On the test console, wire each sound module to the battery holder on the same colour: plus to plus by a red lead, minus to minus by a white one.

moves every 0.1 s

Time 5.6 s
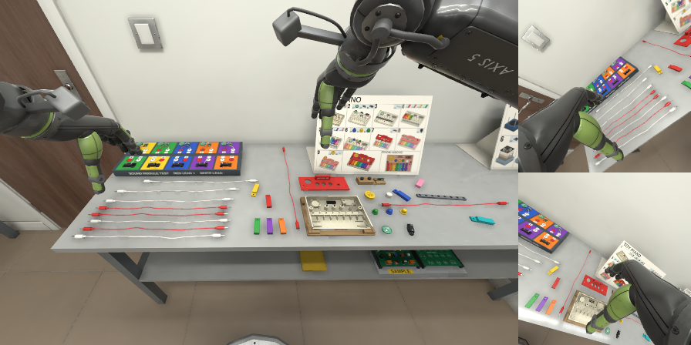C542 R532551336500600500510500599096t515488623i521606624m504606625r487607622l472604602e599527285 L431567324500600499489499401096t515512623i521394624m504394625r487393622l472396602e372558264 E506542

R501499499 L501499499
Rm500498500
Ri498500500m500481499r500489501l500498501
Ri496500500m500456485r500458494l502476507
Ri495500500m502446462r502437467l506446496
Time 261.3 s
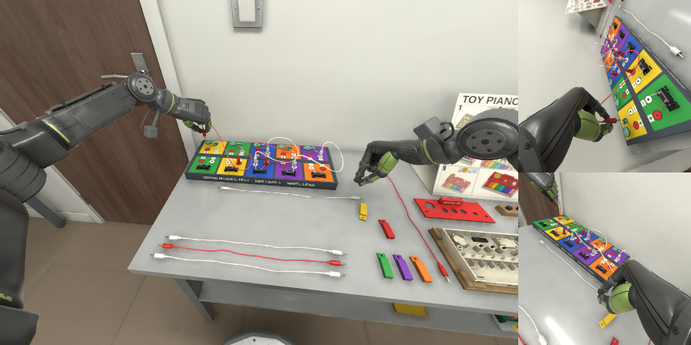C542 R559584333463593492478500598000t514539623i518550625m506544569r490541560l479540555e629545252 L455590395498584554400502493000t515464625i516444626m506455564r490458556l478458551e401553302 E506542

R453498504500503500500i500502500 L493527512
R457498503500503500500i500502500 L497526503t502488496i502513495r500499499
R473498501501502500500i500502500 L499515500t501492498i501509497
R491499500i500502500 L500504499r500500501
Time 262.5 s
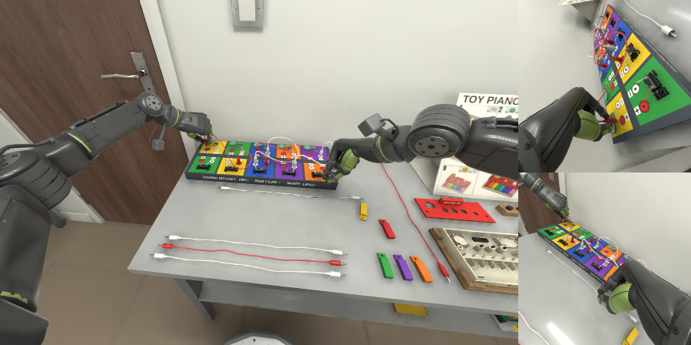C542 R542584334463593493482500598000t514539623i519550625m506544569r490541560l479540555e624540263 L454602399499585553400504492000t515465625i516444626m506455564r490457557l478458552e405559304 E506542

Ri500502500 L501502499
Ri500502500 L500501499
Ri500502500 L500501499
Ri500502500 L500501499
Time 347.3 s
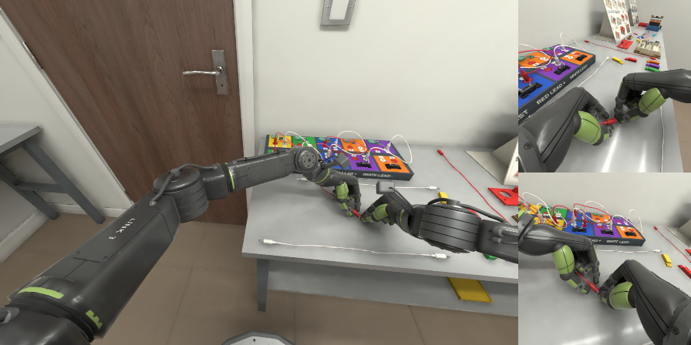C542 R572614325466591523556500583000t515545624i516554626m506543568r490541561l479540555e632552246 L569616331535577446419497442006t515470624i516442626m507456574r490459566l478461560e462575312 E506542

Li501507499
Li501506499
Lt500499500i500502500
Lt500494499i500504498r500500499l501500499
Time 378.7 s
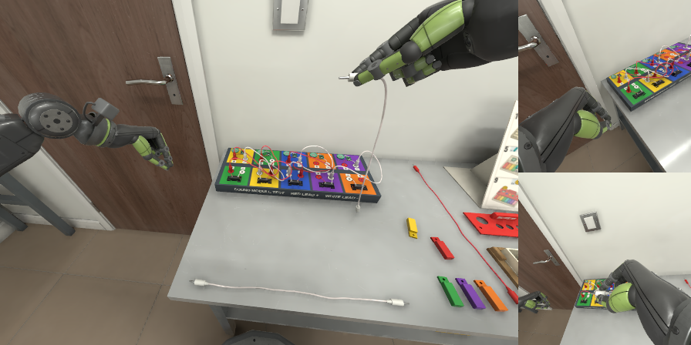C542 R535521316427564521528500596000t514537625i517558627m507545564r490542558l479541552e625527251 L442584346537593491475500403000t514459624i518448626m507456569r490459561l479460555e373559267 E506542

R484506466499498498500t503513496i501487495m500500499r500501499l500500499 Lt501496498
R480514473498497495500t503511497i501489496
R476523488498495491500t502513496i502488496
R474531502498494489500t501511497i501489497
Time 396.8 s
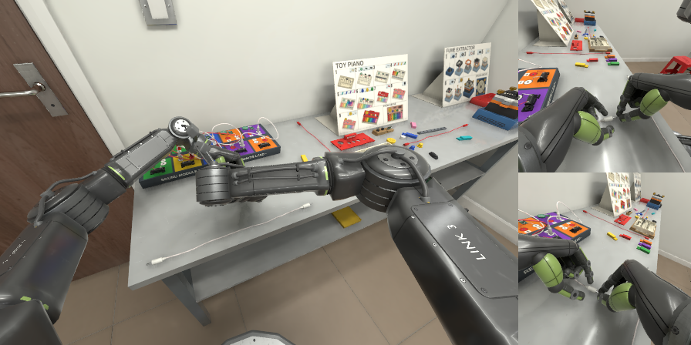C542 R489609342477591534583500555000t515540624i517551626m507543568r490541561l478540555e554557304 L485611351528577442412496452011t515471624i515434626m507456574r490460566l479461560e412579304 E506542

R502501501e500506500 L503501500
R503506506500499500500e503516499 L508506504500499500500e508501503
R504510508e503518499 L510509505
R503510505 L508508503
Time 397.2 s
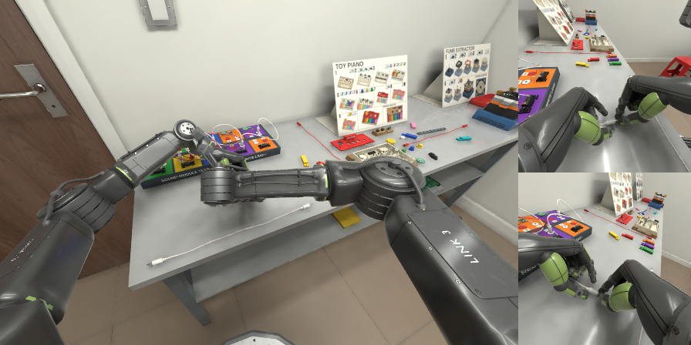C542 R490613345477591534583500556000t515540624i517551626m507543568r490541561l478540555e555563304 L488614352529576442413496451011t515471624i515434626m507456574r490460566l479461560e414580305 E506542

R502509501 L503509500
R501506499 L501507499
R501505499 L501505499
hold
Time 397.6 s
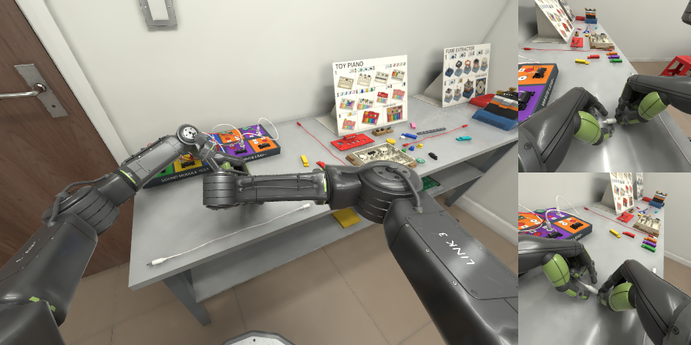C542 R490615345477591534583500556000t515541624i517550625m507543568r490541561l478540555e555565304 L488617352529576442413497451011t515471624i515434626m507456574r490460566l479461560e415581305 E506542

Rt500503499 Li500501500
Li500501500
Li500502500
Rt500504499i500496499 Lt500495500i500506500
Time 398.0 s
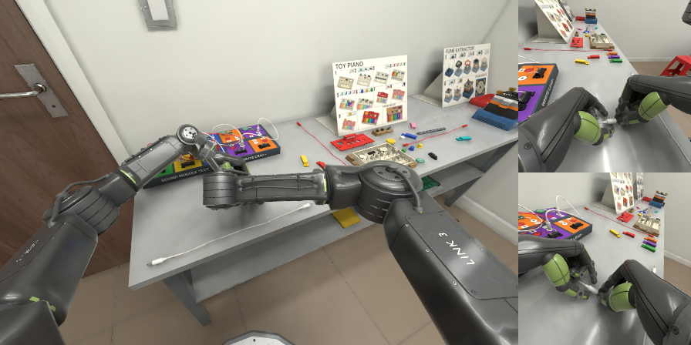C542 R490615345477591534583500556000t515541624i517551625m507543568r490541561l478540555e555565304 L488617353529576442413497451010t515471624i515435626m507456574r490460566l479461560e415582305 E506542

Li501507500
Lt501495500i501507500
Ri501495499 Lt500495500i501507500
Rt500505499 Lt500495500i500507500
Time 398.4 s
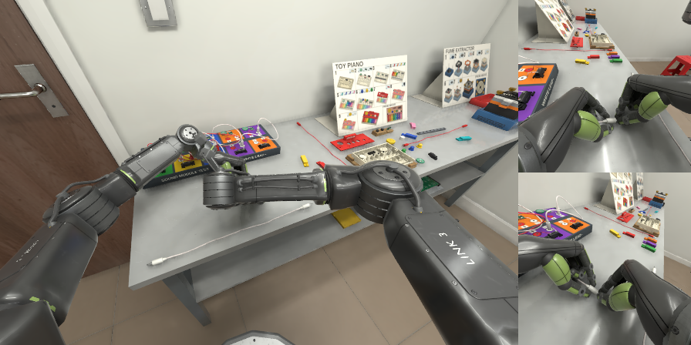C542 R490615345477591534583500556000t515541624i517551625m507543568r490541561l478540555e555565304 L488617353529576442413496451001t515466625i516443627m507456574r490460566l479461560e415582305 E506542

Ri501495498 Lt500497499i500505498
Lt501490497i502511496m500500499r500499499l500500499
Lt501489497i502512496m500500497r500500497l501500497
Lt501490498i502510498
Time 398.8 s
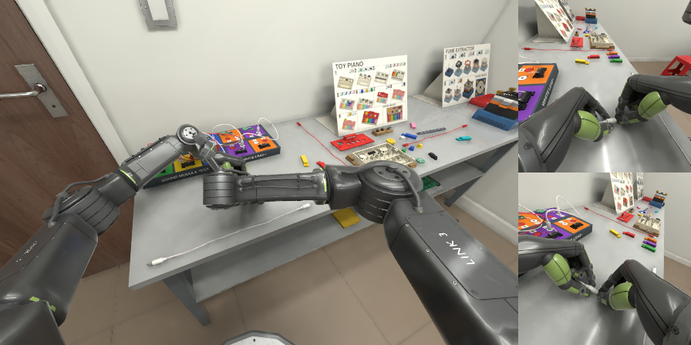C542 R490615345477591534583500556000t515542624i517550625m507543568r490541561l478540555e555565304 L488617353529576442413496451000t515465625i516444626m507456572r490460564l479461558e415581305 E506542

Lm500500497r500500497l501500497
Lm500500497r500500497
L501500499t501488497i502512496m500500497r500500497l500500498
Lt501486496i502513496m500500497r500500497l500500498
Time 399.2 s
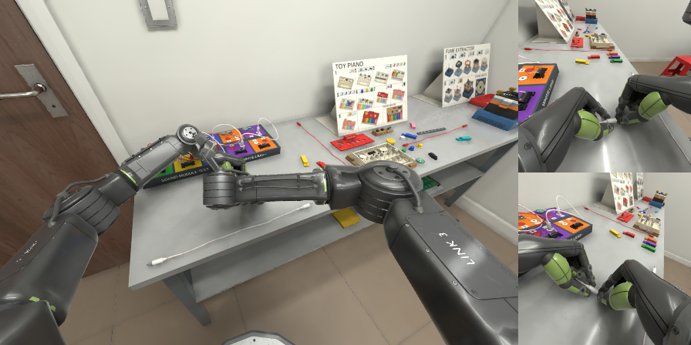C542 R490615345477591534583500556000t515542624i517551625m507543568r490541561l478540555e555565304 L488617353529576442413497451000t515465626i517445627m507456568r491460560l479461555e415581305 E506542

R501502499 Lt501485495i502515495m500500497l500500498
Lt501484495i502516494m500500497r500499498l500499498
Lt501483494i502518493m500500497l500499498
Lt501482494r499499498
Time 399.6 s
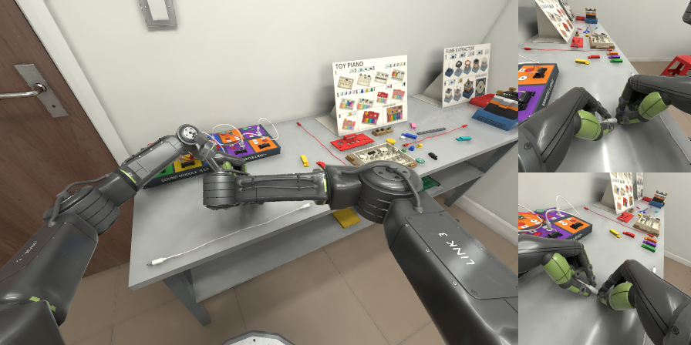C542 R490615345477591534583500556000t516542624i517550625m507543568r490541561l478540555e555565304 L488617353529576442413496451000t515465625i519445627m507456564r491459558l479460552e416581305 E506542

R503495496t500507497i501492497 Lt501480493i501520492m500499498l500499499
R507482490 L500498499t501480493r499499499l500499499
R517473487500495500500t500508498 L500490499i501521492
R531472487500488499500t501509497i502491497 L501476498r500498499l500499499
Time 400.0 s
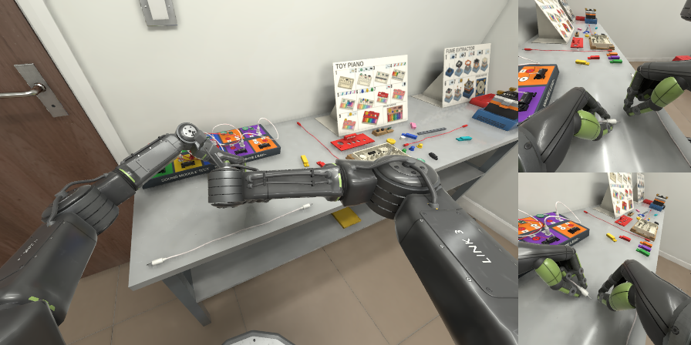C542 R495607341476591533580500560000t514541624i517551625m507543568r490541561l478540555e560562304 L488615352529576442413496451000t513465625i516445626m507455563r490458557l478459551e416581305 E506542

R544475490500482499500t502511496i502490496m500501499r500501499l500500499e563479492 L501464498502500500500t503485495i502516494
R551478492499477500500t502512496i502488496m500501498r500501498 L500459498504501501500t503488497i502511497
R554481493498475499500t502513496i502487495m500501498r500501498l500501498 L496463499510504502500
R555481494499474499500t502514495i502486494m500500498r500501498 L492470500519508504500t503485496i502510497m500500501r500500501l501500501
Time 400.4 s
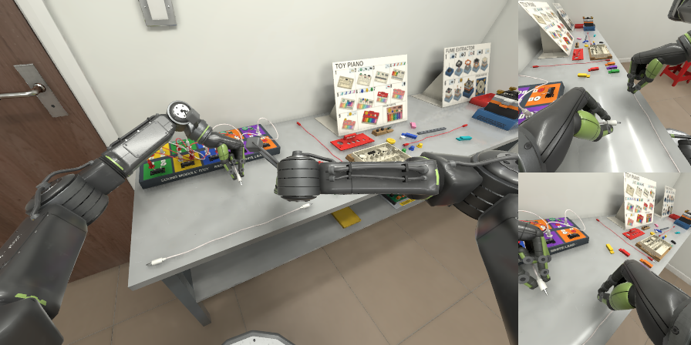C542 R516599337467592522555499583000t515542624i519551626m507545566r490542559l478541553e590555297 L487600353525583450411500455001t513468626i517447626m507455563r490457556l478458551e412574306 E506542

R554480494499474499500t501506498i500494498m500500497r500501497l501501498e575490451 L489476501525510505500t503485496e487483497
R555481493499474499500t501504498i499496498m500500499r500500499l501500499e567491443 L489481501527511505500e485484495
R555481493499474499500t501503498m500500501r500499501l501499501e558496439 L489484500527511505500
R555482493499474499500t500503499i500497499m500499503r500499502l500499502e547500439 L489486500527511505500
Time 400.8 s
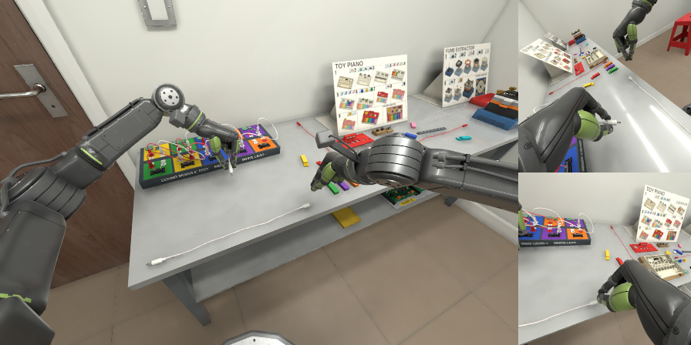C542 R539591335463593508520500598000t514538625i517549625m507544565r490542558l479541553e618552274 L481592355513598484405508471001t513467626i517447626m507455564r490457557l479458552e406568304 E506542

R554481494499474499500t501504499i500501500m500499505r500499504l500499503e535498444 L488486500528511505500
R554481494499474500500m500499505r500499504l500499503 L487487500528511506500
R541484495500480500500t501504499i500502500m500500504r500499504l500499503 L487487500527511506500
R520492497501490500500m500500503l500500503 L487487501527511505500
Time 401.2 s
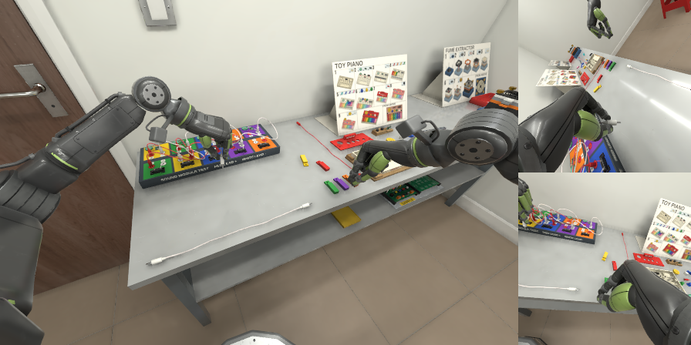C542 R558584332462593496489500599000t514538625i517550625m507543571r490540563l478539557e629551254 L476586358506597523401508492001t513467626i517447626m507455564r490457557l479458552e398566299 E506542

Rr500500502 L487489501527511505500
Rl501500501 L486489501527511505500
L489491500521509504500
Rt500503499m500500501r500500501 L495495499510504502500
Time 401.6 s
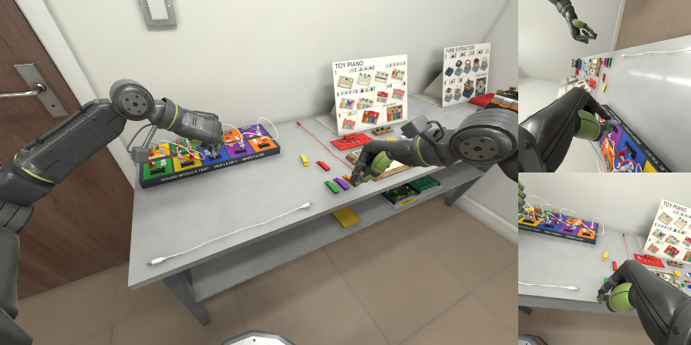C542 R559584332463593496488499599000t514538625i517550625m507543573r490541564l479539558e630552253 L471582360506584554400502507001t513467626i517447626m507455564r490457557l479458552e392566293 E506542

R500499499
L500499500500500500500
hold
Rt501504499
hold
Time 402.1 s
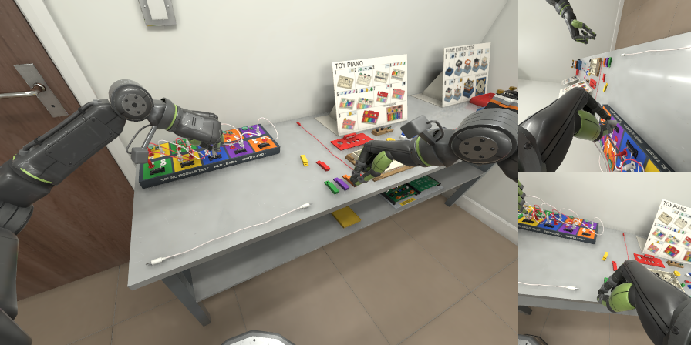C542 R559584332463593496488500599000t514538625i517550625m507543573r490540565l479539558e630552253 L471582360506584554400502508001t513467626i517447626m507455564r490457557l479458552e391566293 E506542

hold
R498499499
L499499499
hold
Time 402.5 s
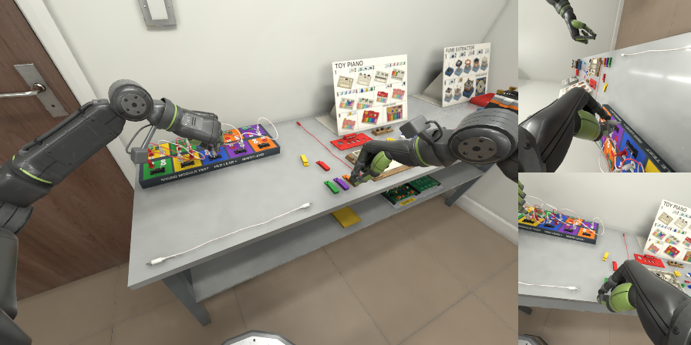C542 R558584332463593496488500599000t514538625i517550625m507543573r490540565l479539558e630552253 L471582360506584554400502507001t513467626i517447626m507455564r490457557l479458552e391566292 E506542

hold
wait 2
B501498505
B502494517
Rt500503498i500502500 B504488532
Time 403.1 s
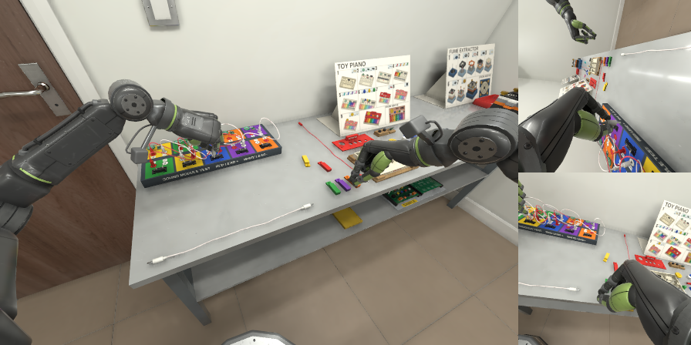C542 R558584332463593496488499599000t514538625i517550625m507543573r490540565l479539558e630552253 L471582360506584554400502507001t513467626i517447626m507455564r490457557l479458552e391567293 E506542

B505482546
Rt500504499i500501500m500500499 B507477557
Rt501506498i501499499m500500498r500500498l500500499 B509474566
R501499499i501500499m500500497r500500497l500500498 B510473572
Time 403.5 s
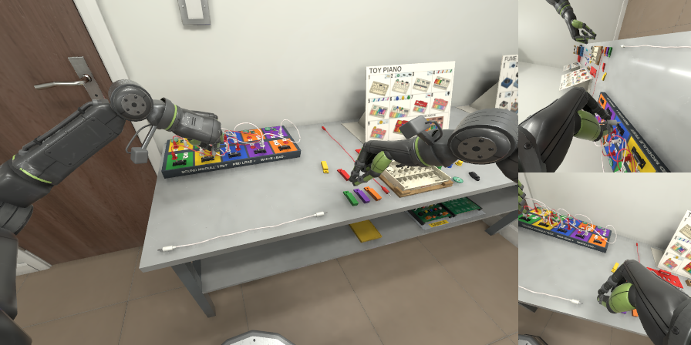C542 R558584333463593496488499599000t514538624i518549625m507543572r490540565l479539558e630552253 L471582360506584554400502508001t513467626i517447626m507455564r490457557l479458552e391567293 E506542

Rt501505499i500501500 B510472574
Rt501505499m500500498 B509473572
Rr499501499l500501499 B509475566
Rt501504498i500502500 B508478558
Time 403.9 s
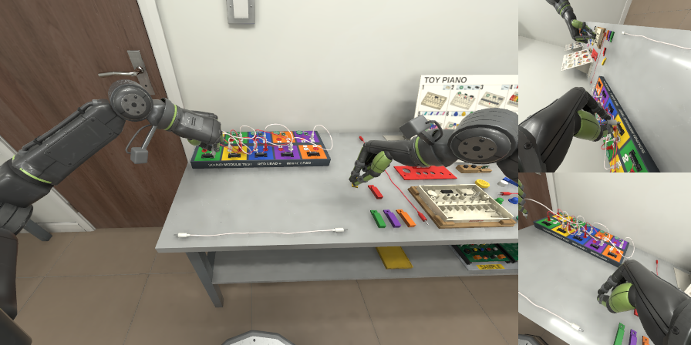C542 R558584332463593496488500599000t514538624i518549625m507543570r490541562l479540556e630552253 L471582360506584554400502508001t513467626i517447626m507455564r490457557l479458552e391567293 E506542

B506482547
Rm500500501r500500501l500500501 B504487534
Rt500505499i500501500m500501500r501500500l501500500 B502493518
Rm500500499r500500499
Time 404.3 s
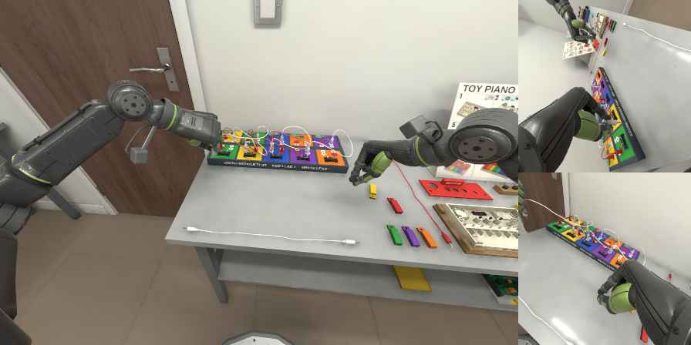C542 R558584332463593496488500599000t514538624i518549625m507544570r490541562l478540556e629552253 L471582360506584554400502507001t513467626i517447626m507455564r490457557l479458552e390566292 E506542

hold
Rm500500499l500500499
Rt501504498i500502500
Ri500502500
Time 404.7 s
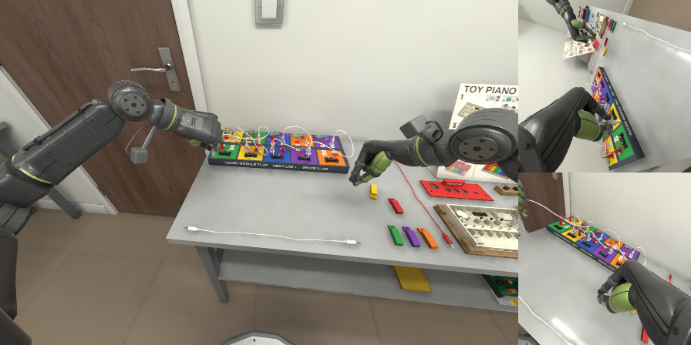C542 R558584332463593496488500599000t514538624i518549625m507544568r490541561l479540555e630552253 L471582360506584554400502508001t513467626i517447626m507455564r490457557l479458552e391566292 E506542

Rm500500501l500500501
Ri500501500l501500500
Rm499500500
Rm500500499
hold
L501500512
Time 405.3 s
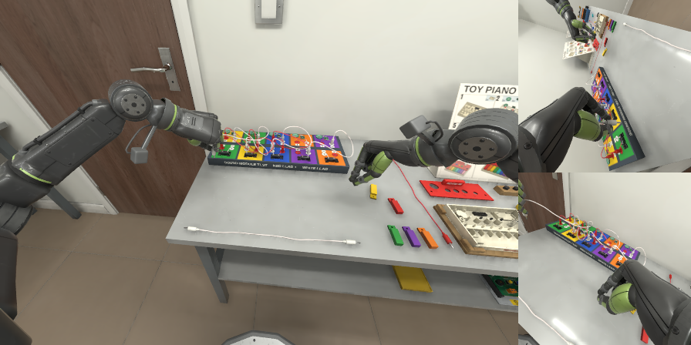C542 R558584332463593496488500599000t514538623i518549625m506544568r490541561l479540555e630552253 L471582360506584554400502508001t513467626i517447626m507455564r490457557l479458552e391566292 E506542

R499499500 L504503535
Ri500502500 L507506551
R500500502i500502500 L508506556t503485496i501511496l500501500
Ri500502500 L508506556501499500500t503483495i501512495
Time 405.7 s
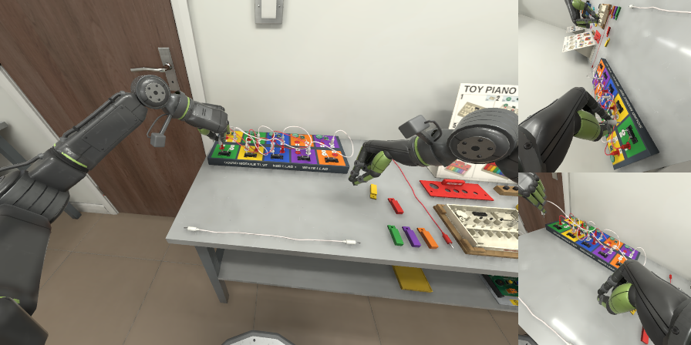C542 R558584333463593496488500599000t514538623i518549625m507544568r490541561l479540555e630552253 L473585378506585553400502508001t513467626i517447626m507455564r490457557l478458552e403567302 E506542

R499499500i500502500 L508507555502499499500t503482495i502515495m500500499r500500499
R499498500i500502500 L506512546t503482495i503517494l500499499
R499499501i500502500 L503519531t504481494i504520493
R499499501i500502500 L501525517t504480493e515504506
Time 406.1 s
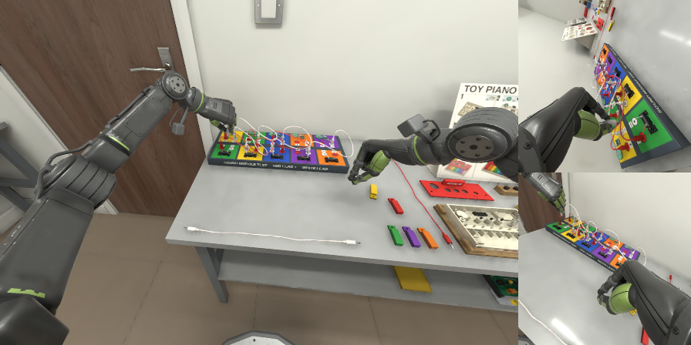C542 R558584333463593496488500599000t514538623i518549625m507544568r490541561l479540555e629552254 L476591397506584553400503507000t512466626i516446626m507455563r490457556l478458551e419567310 E506542

Ri500502500 L500527506t504478493
R499498500i500502500 L499520501t504483495i503515495
Rt500504499i500502500 L499510499t503488497i502511497
R499499500500499500500i500502500 Lt503487496
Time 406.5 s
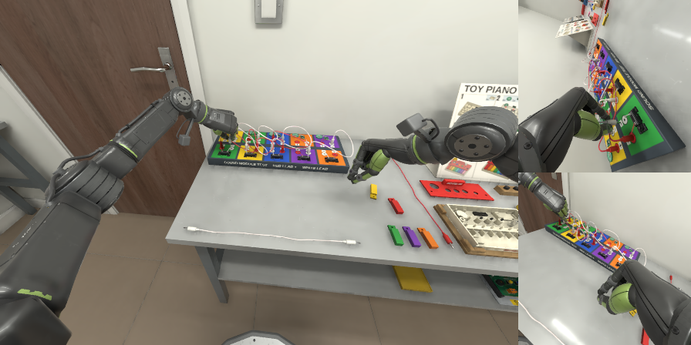C542 R558584334463593496488500599000t514538623i519549625m507544568r490541561l479540555e629552254 L477600399506584554400502507001t513466626i517446626m507455563r490457556l478458551e420570310 E506542

Ri500502500 Lm500500501l501501501
R500499499i500502500 Lr500500501
Ri500502500
Ri500502500 L500500499500500498500
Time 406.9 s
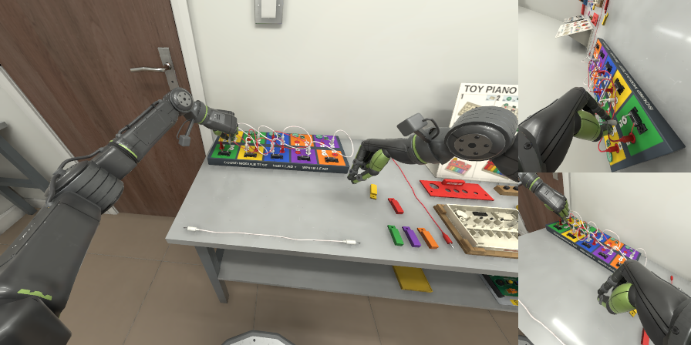C542 R558584334463593495487500599000t514538624i519549625m507544568r490541561l479540555e629552254 L477600399506584554400503507001t512467626i517447626m507455564r490457557l479459552e420570310 E506542

Ri500502500 L500503499498500494500
Ri500502500 L499505499497500494500
Ri500502500 L500504499498500496500
Ri500502500 L500503499
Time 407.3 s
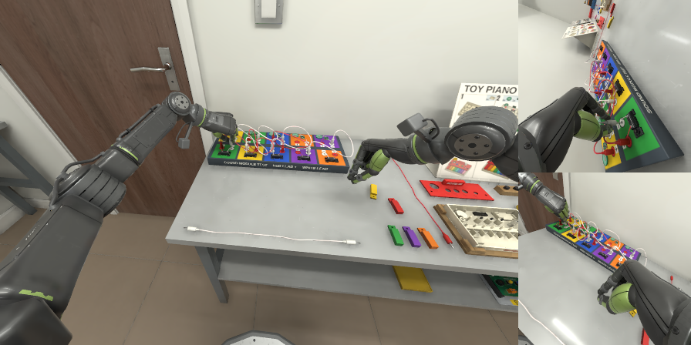C542 R558584334463593495487500599000t514538624i519549625m507544568r490541561l479540555e629552254 L477602399512585551401510507001t512467626i517447626m507455564r490457557l479459552e420572310 E506542

Ri500502500 L500502499
Ri500502500 L500501499
Ri500502500 L499501499
Ri500502500 L499501499
